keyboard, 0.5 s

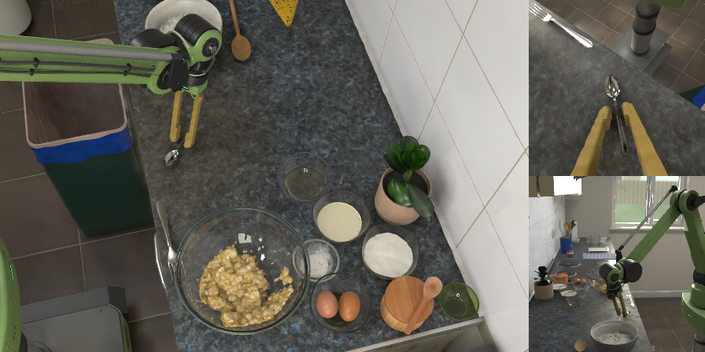R -167 1213 787, -19 92 -35, -89 -1 45, 19. Camera 1241, 1 87 49, 100 -2 0

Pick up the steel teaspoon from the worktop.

> a2 f10 s5 x9
